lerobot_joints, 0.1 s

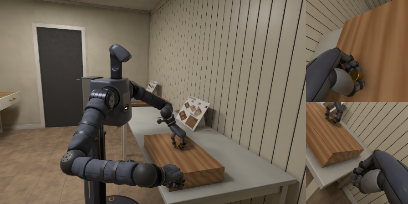R joints -1 54 16 89 110 -79 -71, 457 -406 132, 20 35 -91, 45 80 41, 0, tips 15 42 124, 21 51 126, 4 49 125, -12 51 121, -28 53 109. L joints 58 29 -79 120 31 -83 61, 451 8 105, 0 3 -100, -91 42 1, 18, tips 15 -30 124, 21 -63 125, 5 -64 125, -12 -59 122, -27 -61 109. Torso joints 714. Base. Camera 500 -1053 605, -19 96 -21, 98 21 4
{"right_j1.pos": -1.0, "right_j2.pos": 53.6, "right_j3.pos": 15.6, "right_j4.pos": 88.7, "right_j5.pos": 109.9, "right_j6.pos": -79.2, "right_j7.pos": -71.1, "right_grip.pos": 0, "right_thumb_x.pos": 14.6, "right_thumb_y.pos": 41.6, "right_thumb_z.pos": 123.5, "right_index_x.pos": 21.2, "right_index_y.pos": 51.4, "right_index_z.pos": 125.6, "right_middle_x.pos": 4.2, "right_middle_y.pos": 49.1, "right_middle_z.pos": 124.9, "right_ring_x.pos": -12.5, "right_ring_y.pos": 51.1, "right_ring_z.pos": 121.4, "right_little_x.pos": -27.8, "right_little_y.pos": 53.0, "right_little_z.pos": 109.5, "left_j1.pos": 58.4, "left_j2.pos": 28.5, "left_j3.pos": -78.9, "left_j4.pos": 120.2, "left_j5.pos": 30.9, "left_j6.pos": -83.0, "left_j7.pos": 61.0, "left_grip.pos": 19, "left_thumb_x.pos": 14.5, "left_thumb_y.pos": -30.3, "left_thumb_z.pos": 124.0, "left_index_x.pos": 20.6, "left_index_y.pos": -62.9, "left_index_z.pos": 124.7, "left_middle_x.pos": 4.6, "left_middle_y.pos": -63.7, "left_middle_z.pos": 124.7, "left_ring_x.pos": -12.3, "left_ring_y.pos": -59.2, "left_ring_z.pos": 121.5, "left_little_x.pos": -27.5, "left_little_y.pos": -61.2, "left_little_z.pos": 108.8, "t1.pos": 714.0, "forward.pos": 0.0, "left.pos": 0.0, "turn_left.pos": 0.0}

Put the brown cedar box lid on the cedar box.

{"right_j1.pos": -0.7, "right_j2.pos": 53.6, "right_j3.pos": 15.4, "right_j4.pos": 88.5, "right_j5.pos": 109.8, "right_j6.pos": -79.3, "right_j7.pos": -71.2, "right_grip.pos": 0, "right_thumb_x.pos": 15.0, "right_thumb_y.pos": 43.0, "right_thumb_z.pos": 123.1, "right_index_x.pos": 21.6, "right_index_y.pos": 48.9, "right_index_z.pos": 124.9, "right_middle_x.pos": 3.9, "right_middle_y.pos": 49.3, "right_middle_z.pos": 124.7, "right_ring_x.pos": -12.5, "right_ring_y.pos": 51.7, "right_ring_z.pos": 121.4, "right_little_x.pos": -27.7, "right_little_y.pos": 53.3, "right_little_z.pos": 109.5, "left_j1.pos": 58.0, "left_j2.pos": 28.4, "left_j3.pos": -79.3, "left_j4.pos": 119.6, "left_j5.pos": 30.5, "left_j6.pos": -82.5, "left_j7.pos": 60.9, "left_grip.pos": 3, "left_thumb_x.pos": 14.5, "left_thumb_y.pos": -40.3, "left_thumb_z.pos": 121.9, "left_index_x.pos": 20.3, "left_index_y.pos": -57.8, "left_index_z.pos": 123.3, "left_middle_x.pos": 4.6, "left_middle_y.pos": -58.2, "left_middle_z.pos": 122.7, "left_ring_x.pos": -12.3, "left_ring_y.pos": -59.1, "left_ring_z.pos": 121.6, "left_little_x.pos": -27.4, "left_little_y.pos": -60.4, "left_little_z.pos": 108.8, "t1.pos": 713.7, "forward.pos": 0.0, "left.pos": 0.0, "turn_left.pos": 0.0}
